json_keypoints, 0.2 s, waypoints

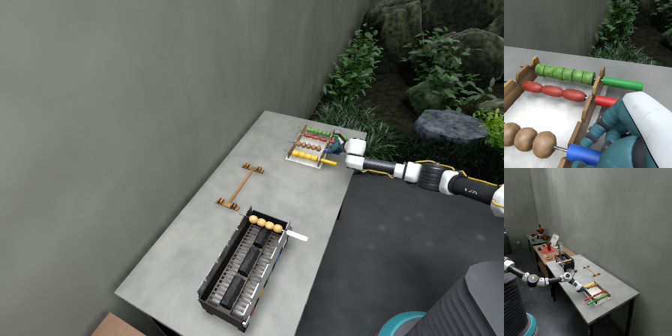R 371 -858 64, 53 -31 -79, -51 -86 0, 5, tips 15 31 124, 16 59 126, 7 44 69, -10 40 61, -20 38 56. Base. Camera 775 224 1030, 0 -72 -69, -100 6 -6
{"arm": {"points": [307.2, -820.4, 158.3, 377.4, -846.9, 63.8, 364.7, -868.6, 63.8], "thumb": [15.1, 31.4, 123.9], "index": [16.2, 59.2, 125.6], "middle": [6.7, 44.0, 68.7], "ring": [-10.1, 40.0, 60.7], "little": [-20.1, 37.7, 56.0]}, "base": [0.0, 0.0, 0.000]}

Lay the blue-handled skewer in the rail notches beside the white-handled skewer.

{"arm": {"points": [317.7, -799.6, 199.4, 386.6, -828.1, 104.9, 376.5, -845.4, 104.9], "thumb": [15.4, 40.9, 121.2], "index": [17.2, 48.8, 122.2], "middle": [6.6, 43.9, 68.8], "ring": [-10.3, 40.2, 60.6], "little": [-19.3, 37.6, 56.4]}, "base": [0.0, -0.2, 0.000]}
